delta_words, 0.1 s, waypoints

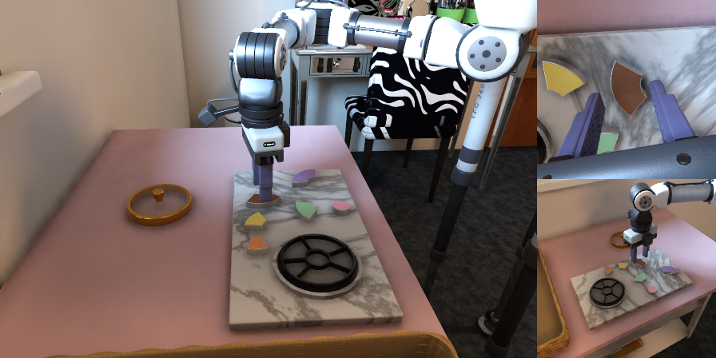R -11 360 584, 1 100 0, -23 0 97, 44. Base. Camera 413, 0 51 86, 100 0 0

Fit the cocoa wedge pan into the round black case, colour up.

R right 1 down 11 away 1 tipaway 0 B500499500
